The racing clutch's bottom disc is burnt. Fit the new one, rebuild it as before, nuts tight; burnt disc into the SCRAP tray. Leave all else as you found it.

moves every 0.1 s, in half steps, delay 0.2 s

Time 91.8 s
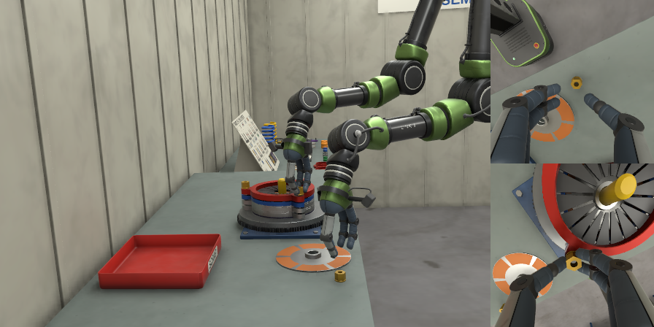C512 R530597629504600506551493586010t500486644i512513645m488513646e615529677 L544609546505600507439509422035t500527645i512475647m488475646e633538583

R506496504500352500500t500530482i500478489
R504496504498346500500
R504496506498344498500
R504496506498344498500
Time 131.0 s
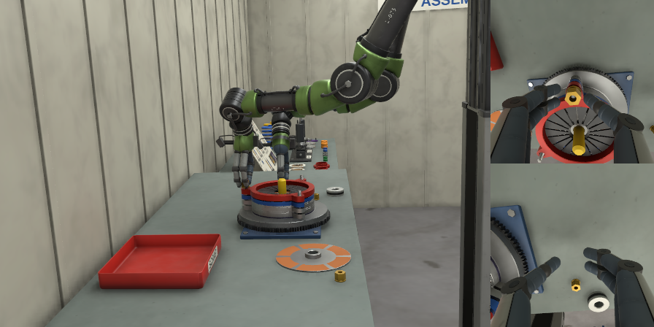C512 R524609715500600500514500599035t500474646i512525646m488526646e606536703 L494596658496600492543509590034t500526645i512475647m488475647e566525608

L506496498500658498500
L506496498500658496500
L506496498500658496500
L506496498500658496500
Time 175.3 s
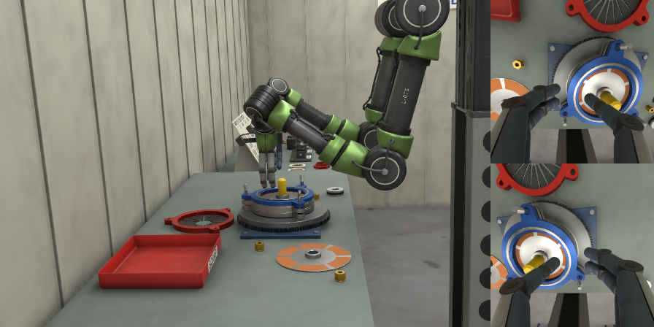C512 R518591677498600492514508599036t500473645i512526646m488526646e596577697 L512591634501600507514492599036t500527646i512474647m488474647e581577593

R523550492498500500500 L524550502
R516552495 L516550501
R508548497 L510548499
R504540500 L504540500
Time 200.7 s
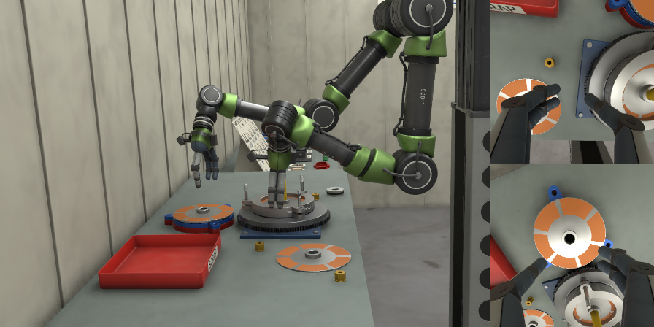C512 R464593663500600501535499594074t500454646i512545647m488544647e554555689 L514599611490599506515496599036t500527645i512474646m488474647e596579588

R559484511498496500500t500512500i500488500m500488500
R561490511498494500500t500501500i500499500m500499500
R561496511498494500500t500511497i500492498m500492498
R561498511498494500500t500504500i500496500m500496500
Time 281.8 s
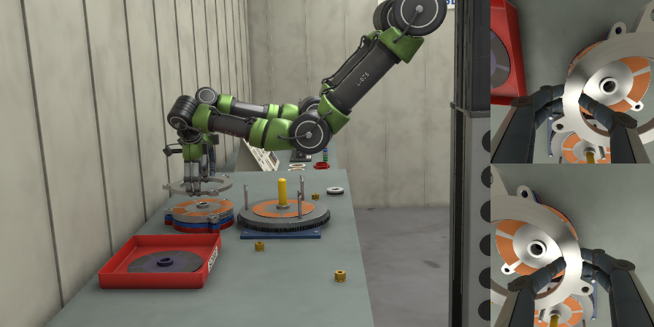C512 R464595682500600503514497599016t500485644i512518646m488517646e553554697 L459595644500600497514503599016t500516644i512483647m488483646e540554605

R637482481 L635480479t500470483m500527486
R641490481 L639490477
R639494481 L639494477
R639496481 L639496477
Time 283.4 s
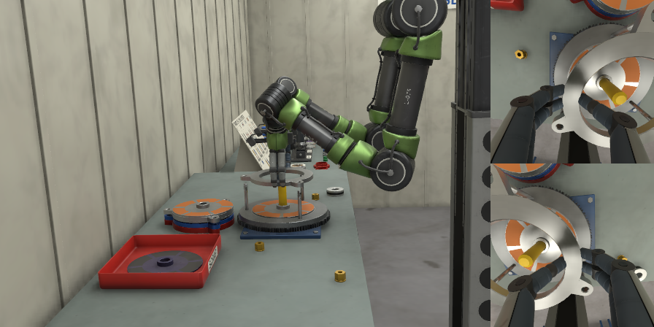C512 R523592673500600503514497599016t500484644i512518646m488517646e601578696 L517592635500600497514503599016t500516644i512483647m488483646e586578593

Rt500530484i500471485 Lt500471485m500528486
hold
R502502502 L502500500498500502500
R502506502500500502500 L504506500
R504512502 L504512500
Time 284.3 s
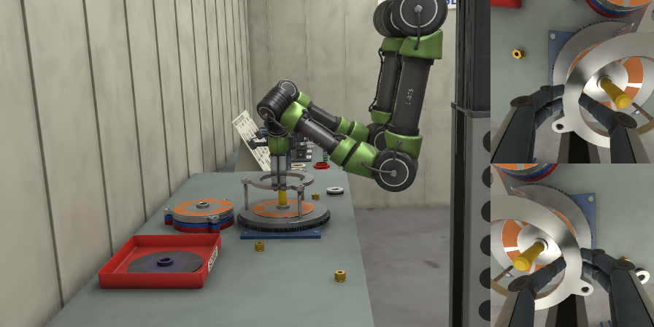C512 R523595674500600503514497599016t500484644i512518646m488517646e603578696 L518595635499600497514503599016t500516644i512483647m488483646e588578593

R502520502 L502518500
R502526502498500500500t500529485m500471485 L502524500502500500500
R502532502496500502500 L502532500
R502540500494500502500 L502540498506500500500
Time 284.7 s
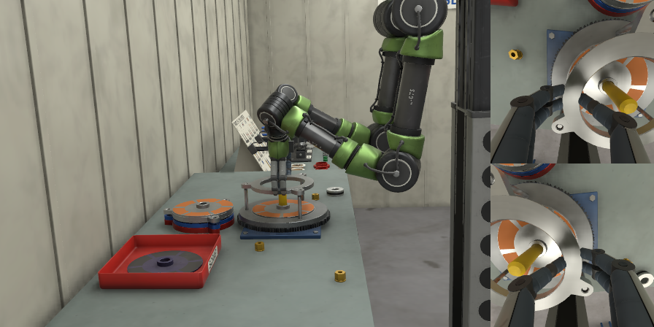C512 R523598674500600503514498599016t500484644i512518646m488517646e604578696 L518598635499600497514503599016t500516644i512483647m488483646e589578592

R502544500494500502500 L502544498506500500500
R502548500494500500500 L502546498508500499500t500472486i500529484m500528485
R502546500494500500500 L502544498
R504542500494500500500 L502540500506500500500
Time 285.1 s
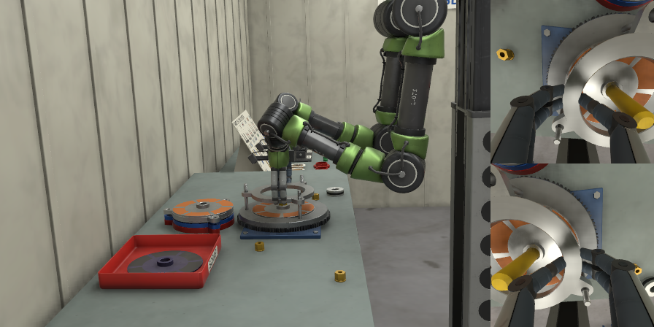C512 R523605674499600500515501599016t500484644i512517646m488517646e607579696 L518605635499600500514500599016t500516644i512483647m488483646e592579591

R502534500494500502500 L502534500
R504526500 L504526500
R504520500 L504520500502500502500
R504512500 L504512500
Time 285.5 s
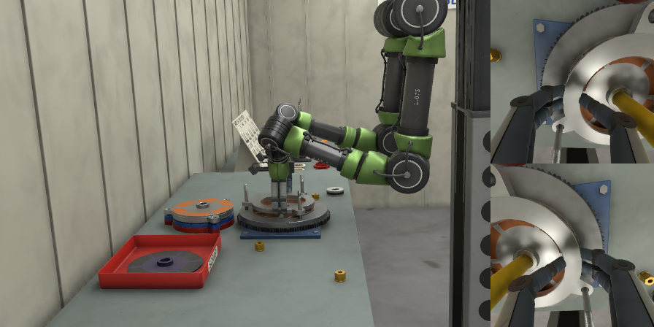C512 R523612674499600497515504599016t500484644i512517646m488517646e610579697 L517612635500600503514497599016t500517644i512484646m488483646e595579590

hold
hold
hold
R502506498t500523490i500478490m500478490 L502508500t500478490i500522489m500522490
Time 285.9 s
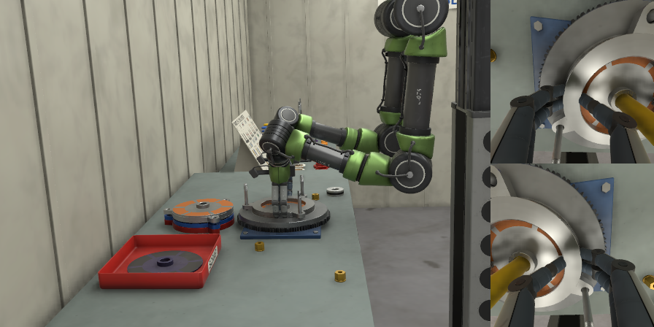C512 R523614674498600496515505599016t500484644i512517646m488517646e611579697 L518614635499600504514496599016t500517644i512484646m488483646e596579590

Rt500508497i500492497m500492497 Lt500492497i500508497m500508497
Rt500499500i500501500m500501500 Lt500501500i500499500m500499500
Rt500498500i500502500m500502500 Lt500503500i500499500m500498500
Rt500496500i500502500m500502500 L502506500t500504501i500498500m500498500
Rt500495501i500503500m500503500 Lt500505501i500497500m500497500
Rt500490502i500506500m500506500 Lt500510502i500493500m500494500
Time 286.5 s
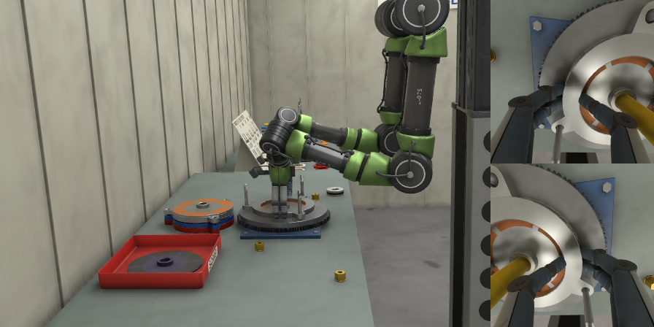C512 R523614673498600495514505599020t500483644i512520646m488520647e611579697 L518614635499600504514496599020t500517643i512481647m488480646e595579590

Rt500488502m500507500 Lt500512502
Rt500487502i500503500m500507500 Lt500513503i500496500
Rt500488502 Lt500513503
R504502500t500490502 L502502500t500512503
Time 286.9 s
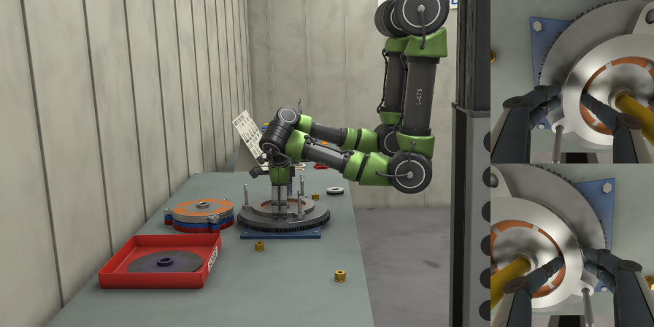C512 R523614674498600495514505599031t500477644i512526647m488526647e611579697 L517614635499600504514496599031t500522644i512475647m488475646e595579590

R504486502t500491502 L504482500
R506466500t500493502m500499500 L504456500498500498500t500509502
R504438500502500498500t500498501m500498500 L502420500t500502500
R504416500t500505500 L502394496t500495499
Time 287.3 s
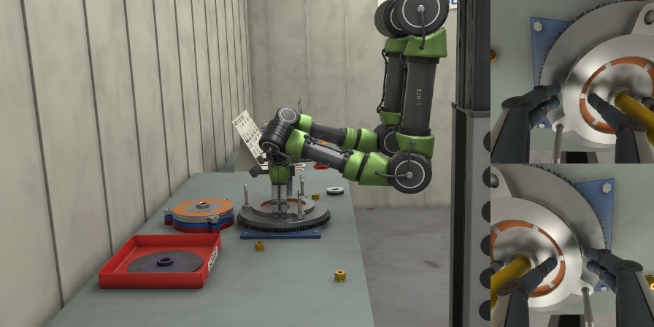C512 R523614674498600495514505599043t500467646i512526647m488529647e611579697 L518613635499600504514496599042t500533646i512474647m488474646e595579590

R502402502t500507499m500498500 L500386480500500500500t500493499
R502398502 L497392458502500504500t500494499
R502408500 L495420440505500510500
R502424500 L495448434507500517500
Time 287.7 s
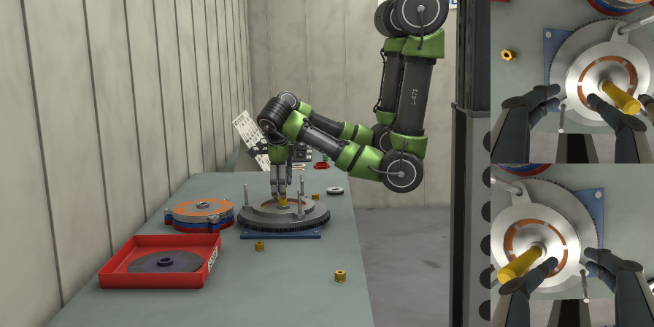C512 R523601674499600496515504599038t500471646i512526647m488527646e607579697 L517597634499600504514496599039t500530646i512474647m488474646e591579591

R502452500 L498474450505500516500t500499500
R502474500
hold
hold
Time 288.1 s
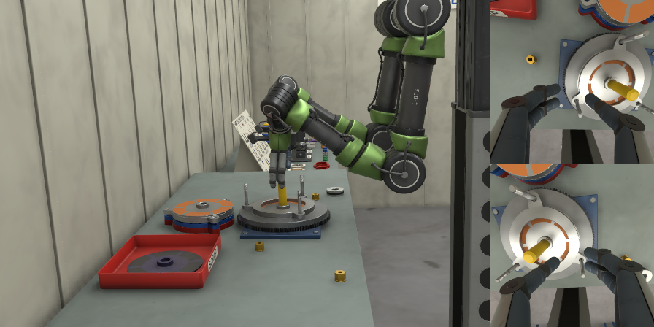C512 R523589674499600496515504599036t500472646i512526647m488526646e601578696 L516589625491599507515494599037t500527645i512474647m488474646e591579590

L502500500
hold
Ri500501500
Rt500493502i500507502m500507502
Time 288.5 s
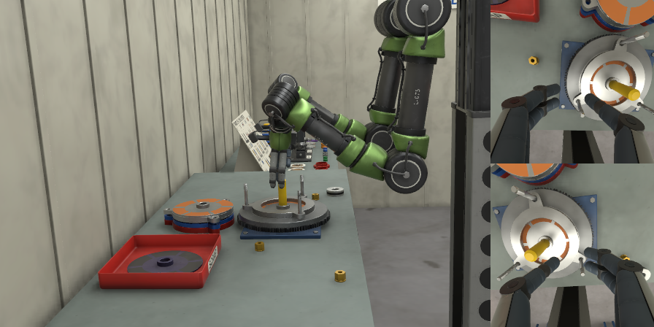C512 R523589674499600496515504599036t500472646i512526647m488526646e601578696 L516589624491599507515494599036t500527645i512474647m488474646e592579589

Rt500478504i500522504m500522504
Rt500466503i500536503m500533503
Rt500461498i500536499m500540498
Rt500472496i500528496m500529496
hold
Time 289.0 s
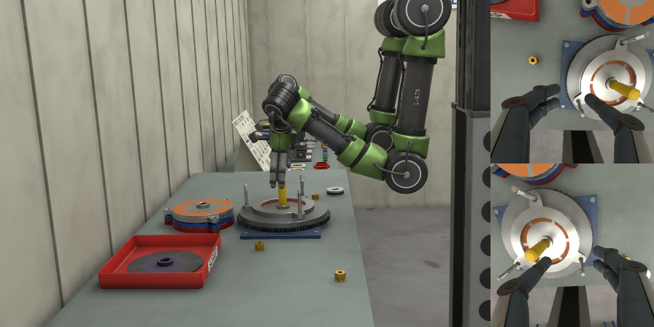C512 R523589674499600496515504599075t500453650i512546651m488545651e601578696 L516589624491599507515494599036t500527645i512474647m488474646e592579589

hold
hold
R480498496t500503500i500497500m500497500 L474500498
R455498491500502500500t500511500i500489500m500488500 L443500494500500498500
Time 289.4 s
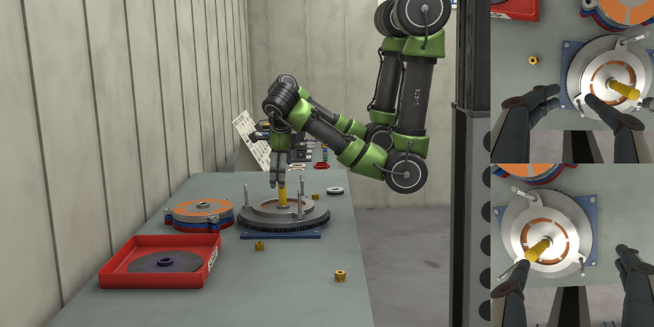C512 R523589674499600496515504599126t500426646i512573647m488573647e601578696 L516589624491599507515494599036t500527645i512474647m488474646e592579589

R431498487500506500500t500511500 L407500493500500496500
R417500485500508498500t500510499i500490499m500490499 L381500491498500494500
R411500485502510500500t500510499i500491499m500490499 L365500491498500494500
R410500483502510500500t500511499i500490499m500489499 L359498489498500494500
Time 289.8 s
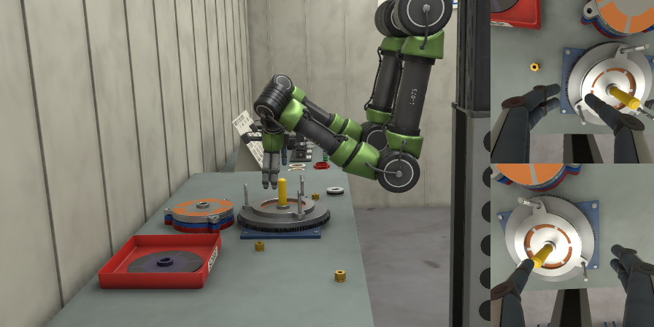C512 R518589673499600496516504599112t500434646i512564648m488563647e595577696 L509589624492599507515494599036t500527645i512474647m488474646e585578590

R412500483502510500500t500511500i500489500m500488500 L357496489498500494500
R412498483502510502500t500512499i500488499m500487497 L357496489498500494500
R412498483500510502500t500513494i500488495m500487493 L357500489498500494500
R411498485500510502500t500512490i500488490m500486487 L359510491498500496500
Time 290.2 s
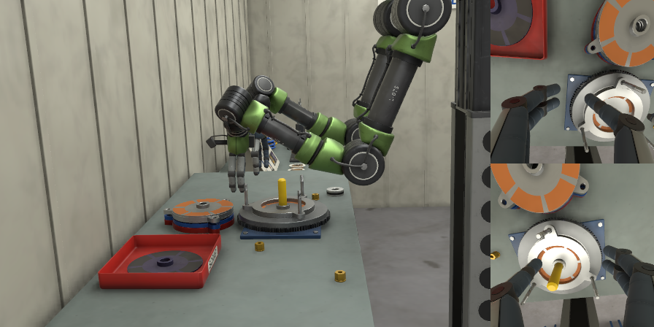C512 R503589670500600497521503598088t500447645i512552646m488551646e584573695 L487590622496600506515495599036t500527645i512474647m488474646e564572592

R411500485500512500500t500513485i500487485m500489487 L373536492498500496500
R411498485502510500500t500508499i500494499m500496500 L393562492
R412498483502510502500t500501497i500499497m500499497 L429580496
R412500483502510502500t500502499i500499499m500499499 L462582497
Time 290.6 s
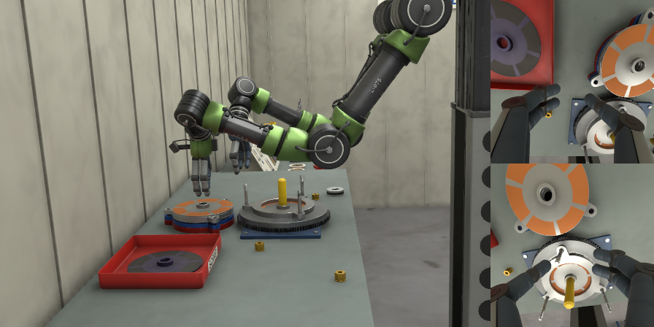C512 R488589667500600498527502596054t500463636i512535637m488533634e572568693 L464591620500600505515495599036t500527645i512474647m488474646e544560593

R414506483502510502500t500514492i500489494m500490494 L486560499498498502500
R417516485502510502500t500502496i500499497m500501499 L498534500
R425534488500510502500t500507497i500495498m500495498
R437550489500510500500t500494499i500503498m500504499
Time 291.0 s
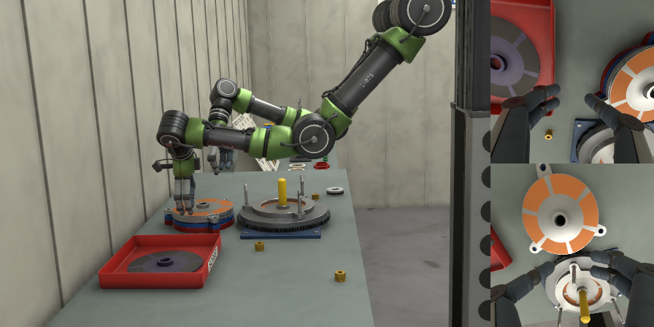C512 R474590665500600499532501595044t500470632i512531634m488530632e561561691 L454604620501600504514496599036t500527645i512474647m488474646e538555593

R455568493500510500500m500502499
R472578496500508502500t500495500i500503499
R488582499
R496576498
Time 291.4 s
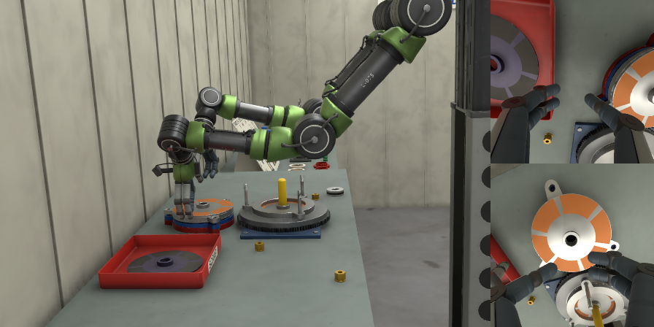C512 R462597662501600499537500593042t500470629i512529631m488529631e554555689 L454605620500600504514496599036t500527645i512474647m488474646e538555593

R500554500
hold
L502498500
hold
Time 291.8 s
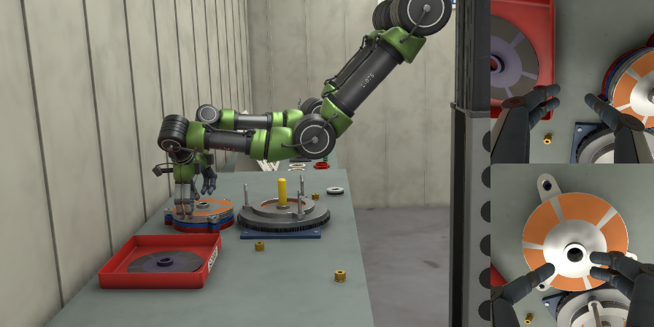C512 R460609662500600499539501592045t500468630i512531631m488531631e554554689 L454605620500600504514496599036t500527645i512474647m488474646e538555593

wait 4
R504498502
L502496502
hold
hold
R502510504 L504498502
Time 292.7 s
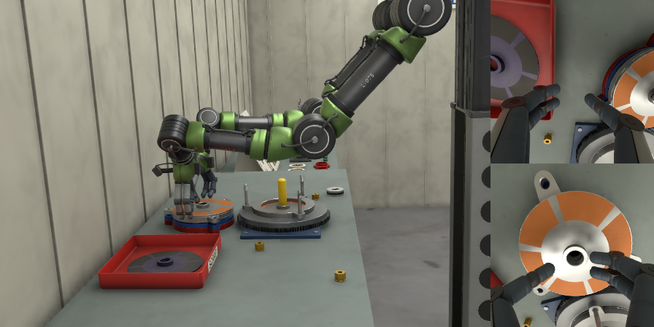C512 R460611662500600499539501592045t500468630i512531631m488531631e554555689 L454605620500600504514496599036t500527645i512474647m488474646e538555593

R502522506502500500500
R502526506
R502524504
R502520502
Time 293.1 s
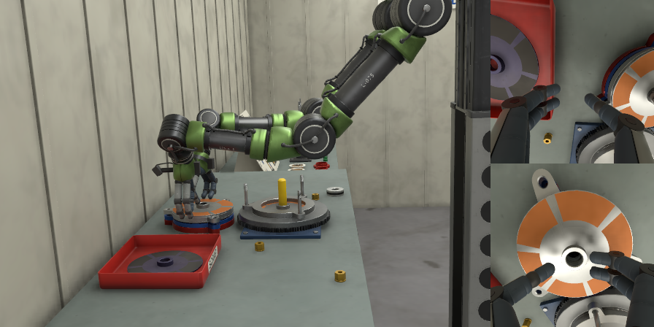C512 R460612663500600499539501592045t500468630i512531631m488531631e554555689 L454605620500600504514496599036t500527645i512474647m488474646e538555593

R502518502
hold
hold
hold
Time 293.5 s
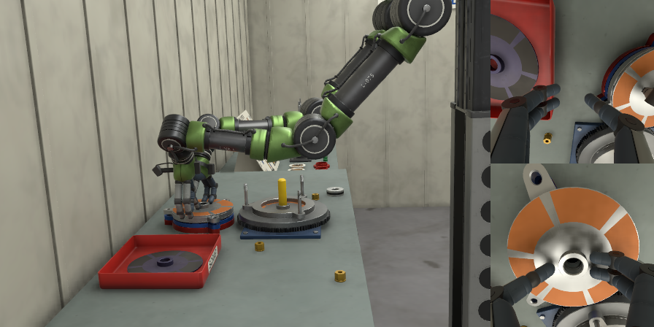C512 R460616663500600500539500592045t500468629i512531631m488531631e554554689 L454605620500600504514496599036t500527645i512474647m488474646e538555593

Rt500499501
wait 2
Rt500504501i500495500m500495500
hold
Rt500504501i500495500m500495500
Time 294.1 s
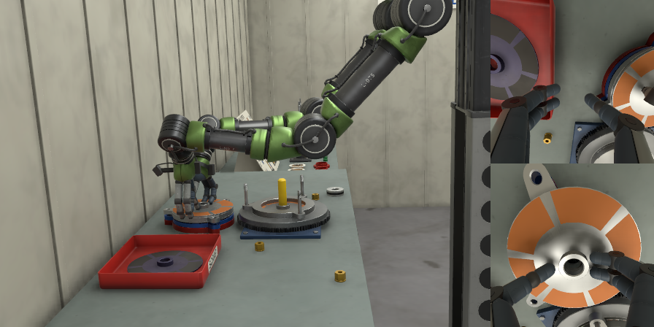C512 R460616663499600500539501592045t500469629i512531631m488531631e554554690 L454605620500600504514496599036t500527645i512474647m488474646e538555593

Rt500505500i500495500m500495500
Ri500499500m500500499
Rt500505501m500501500
Rt500499501i500499500m500499500
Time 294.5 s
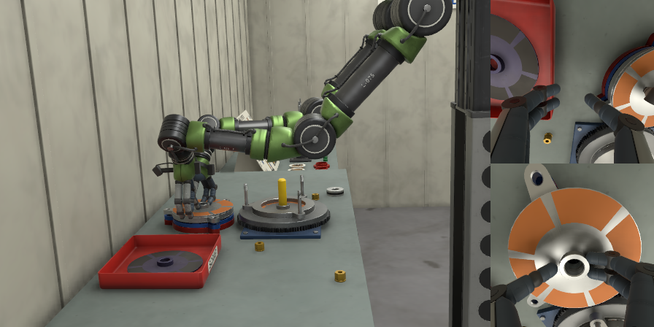C512 R460616663499600500539501592037t500472629i512526631m488526631e553554690 L454605620500600504514496599036t500527645i512474647m488474646e538555593

Rt500508496i500492497m500492497
Rt500516491i500485494m500485494
Rt500522486i500481491m500481491
R504500500
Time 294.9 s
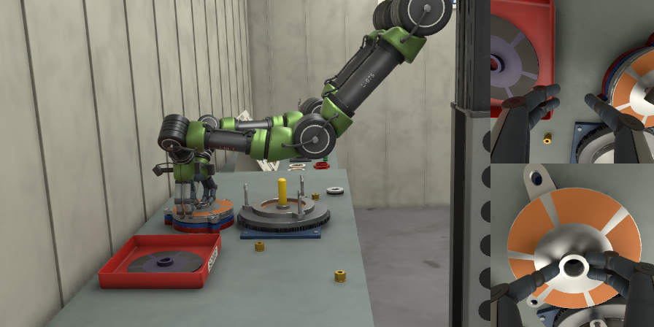C512 R460616663499600500539500592032t500476628i512525630m488525630e553554690 L454605620500600504514496599036t500527645i512474647m488474646e538555593

R504492500m500481492
R504484500502500498500
R504474500506500498500i500481491
R502462500508502497500
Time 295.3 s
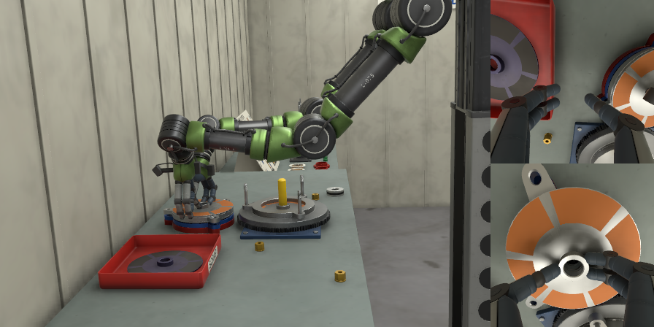C512 R460616663500600501539499592031t500477627i512524630m488525630e553554689 L454605620500600504514496599036t500527645i512474647m488474646e538555593

R502454500
R502440500504500498500t500518490i500480489m500480490
R502416500
R510396499
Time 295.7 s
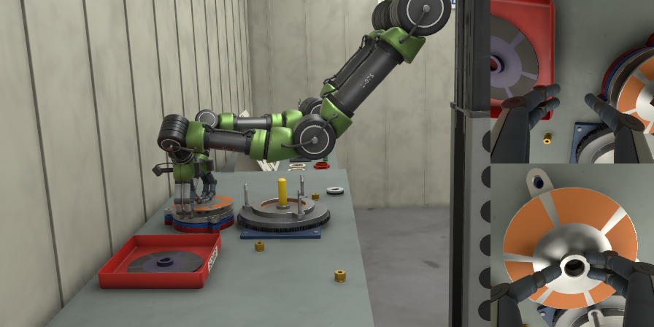C512 R460612663502600504540495592030t500478626i512525632m488525631e553554688 L454605620500600504514496599036t500527645i512474647m488474646e538555593

R526382498
R554396494
R589426487
R617456483500500500500
